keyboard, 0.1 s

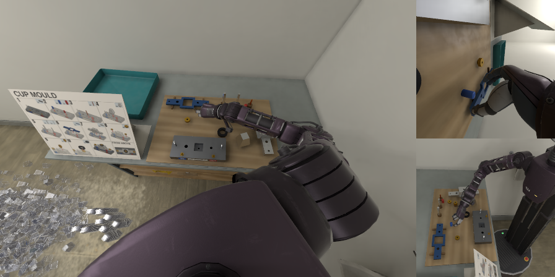R -5 555 445, -3 71 70, -100 0 -4, 59, tips 13 6 105, 20 75 105, 5 78 106, -8 34 55, -18 33 50. Base. Head -28 62. Camera 622, 0 88 47, 100 0 0

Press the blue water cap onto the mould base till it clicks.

> a1 r2 w2 k4 e1 x17 thumb 0 4 1 index 0 -4 1 middle 0 -4 1
